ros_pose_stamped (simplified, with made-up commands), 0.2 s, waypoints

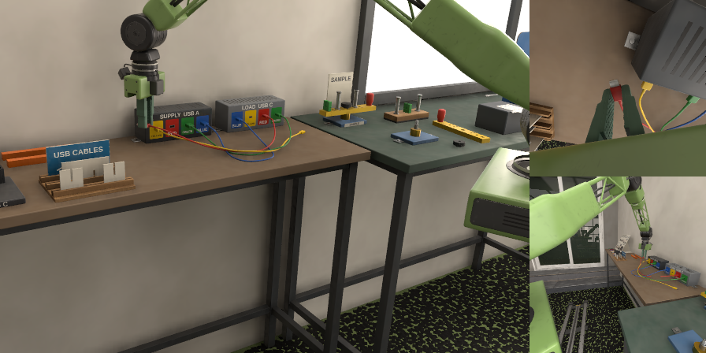R 986 228 55, 0 0 -100, 9 -100 0, 15. Base. Camera 24 1379 490, 44 -83 -35, -87 -49 5
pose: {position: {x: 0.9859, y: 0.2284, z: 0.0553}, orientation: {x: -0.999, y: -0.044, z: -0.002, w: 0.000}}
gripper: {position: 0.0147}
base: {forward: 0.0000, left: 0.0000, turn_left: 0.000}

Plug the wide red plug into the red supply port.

pose: {position: {x: 0.9681, y: 0.2014, z: 0.0603}, orientation: {x: -0.995, y: 0.100, z: -0.002, w: 0.000}}
gripper: {position: 0.0000}
base: {forward: 0.0001, left: 0.0001, turn_left: -0.001}
